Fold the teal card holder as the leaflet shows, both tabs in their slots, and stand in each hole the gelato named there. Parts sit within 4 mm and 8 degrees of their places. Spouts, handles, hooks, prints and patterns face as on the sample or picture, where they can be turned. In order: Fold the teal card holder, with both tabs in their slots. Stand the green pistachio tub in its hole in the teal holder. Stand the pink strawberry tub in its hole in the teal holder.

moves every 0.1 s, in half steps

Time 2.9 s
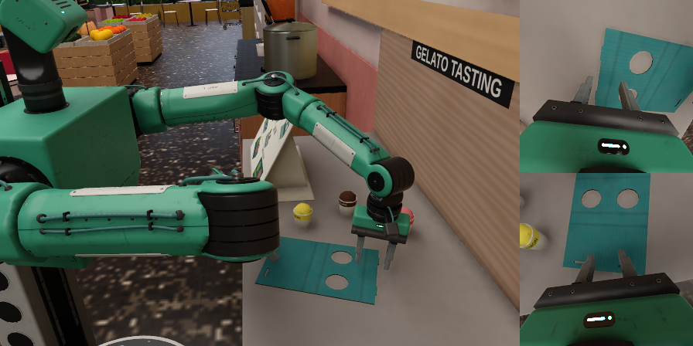C526 R504648446561579496494500400044e489570365 L556648433492600502405491530050e507569504

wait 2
R496496499
hold
R498498501
hold
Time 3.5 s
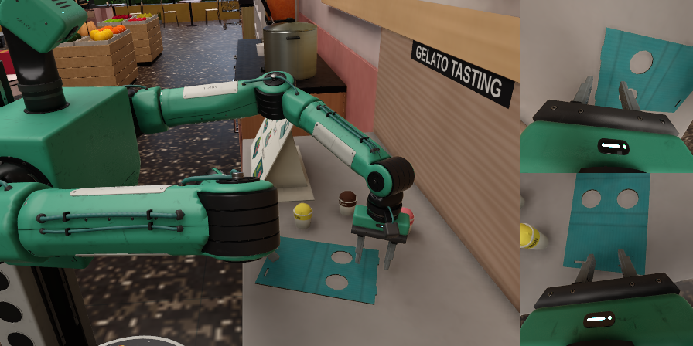C526 R504648446561579496494500400044e489570365 L556648433492600502405491530050e507569504

R502502499 L498502501
R512514499 L495518506
R520526498500498500500 L495534510
R516530499 L496534507e502516493
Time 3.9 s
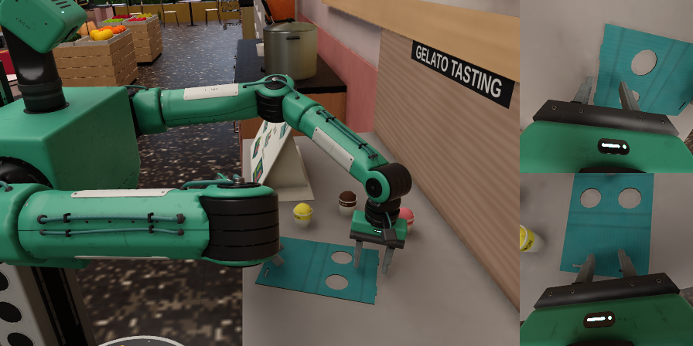C526 R507652446561579497495500400044e490572365 L556653434491600502405491530050e508571505

R504526501 L498526501e501514489
R498520499 L498516499
R498518499 L498512501
R498520499
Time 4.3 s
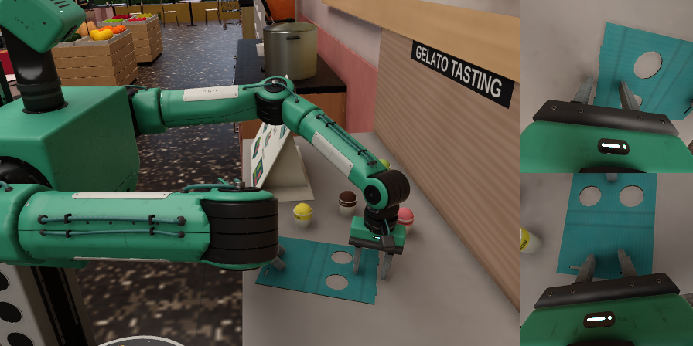C526 R507654446563578497495500400044e490574365 L555656434492600502405492530050e508573504

L500506500
hold
hold
R503522497 L488502503
R509524495 L478500509
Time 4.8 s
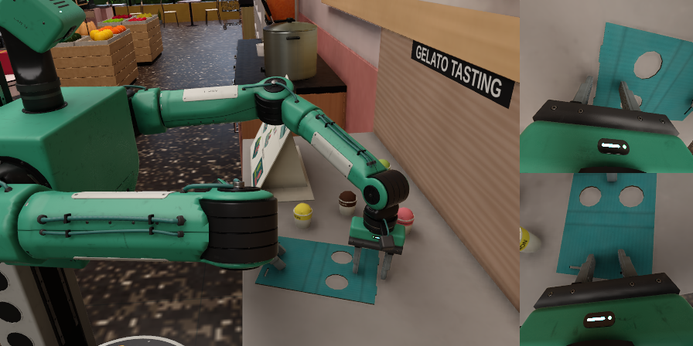C526 R507654446563578497495500400044e490574366 L555656434493600502405492530051e508573505

L479500508
L488500503
hold
L490500503
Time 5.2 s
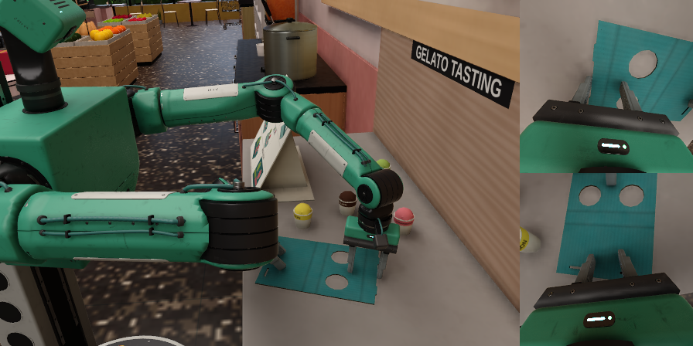C526 R507654446562578497495500400044e490574365 L553656435493600502405493530053e508572507

hold
L490500503501500504507
L490498503
L490494503501500502500
L490488503499500498500
L490480503499500496500
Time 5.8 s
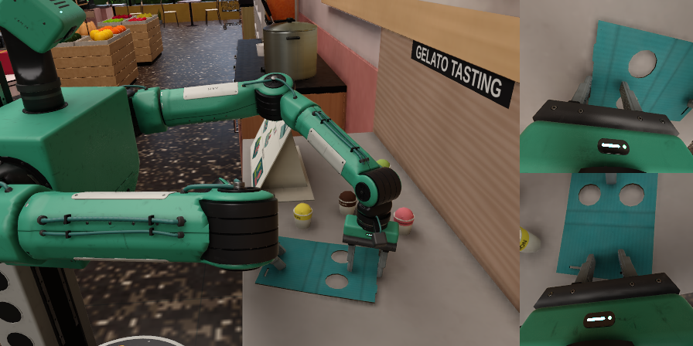C526 R507654446562578497495500400044e490574365 L553655435496600501405496530054e507571509

L488474503498500494500
L485470504497500490500e495466520
L483466505496500487500e493462527
L479464506496500487500
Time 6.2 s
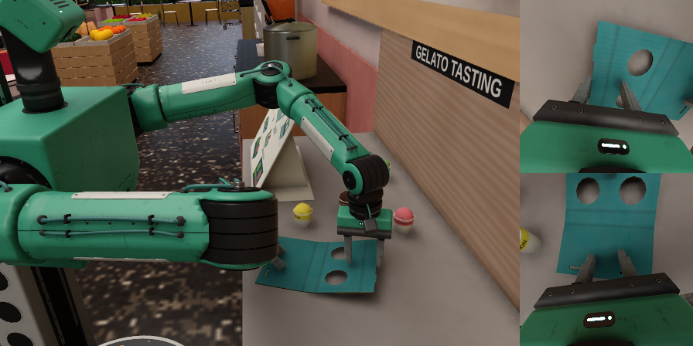C526 R507654446562578497495500400044e490574365 L552648435506600498405506530054e506563514

L475464507497500488500
L471464508497500488500
L468466511496500487500
L464470513496500487500
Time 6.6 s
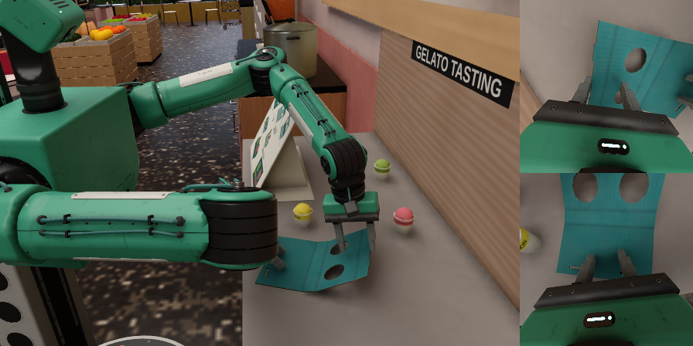C526 R507654446562578497495500400044e490574365 L548639436519598494406520529054e504556521

L464474513497500488500e487468527
L466480512497500490500
L472486510498500494500
L499502502505500509500
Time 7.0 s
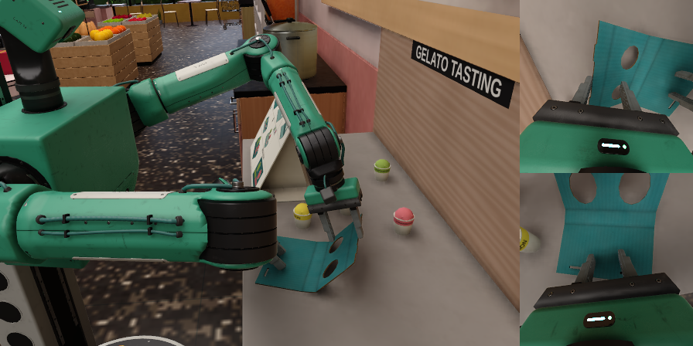C526 R507654446562578497495500400044e490574365 L542633438529595490409531528053e501550527

L527518492510500526500
L546534485510500533500
L547542484510500533500
R509524495 L540546486509500531500
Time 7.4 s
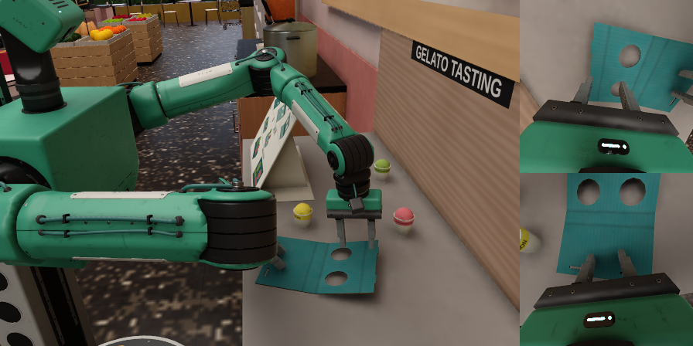C526 R507654446562578497495500400044e490574365 L550640436508600498405508530050e505559517

L532546489509500531500e516554425
L525544493511500530500
L517540495511500530497
L510534497509500531500
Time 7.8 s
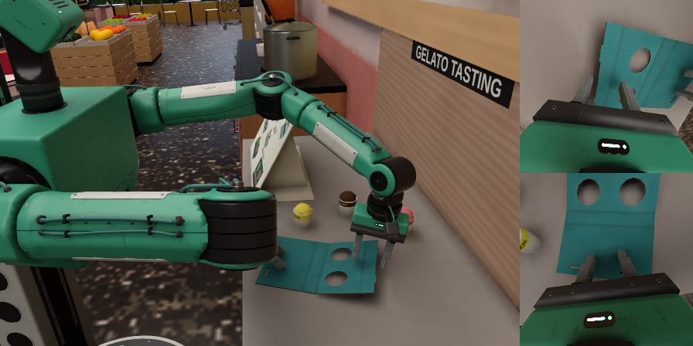C526 R507654446562578497495500400044e490574365 L555649434484599505406483529048e507571501

L502526499509500531495
L492518502511500530500
L485512504510500528492
L485508504505500517500
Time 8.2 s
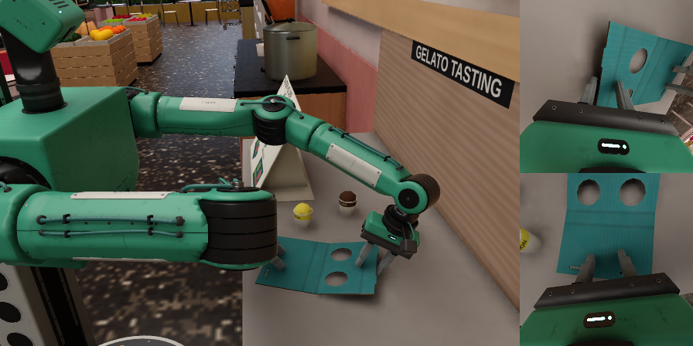C526 R507654446562578497495500400044e490574365 L554653434462592512412460528035e506581487

L491506505501500504493
L497506503496500487500
L497512503494500473500e511466566
L497512503490500465500e509458572
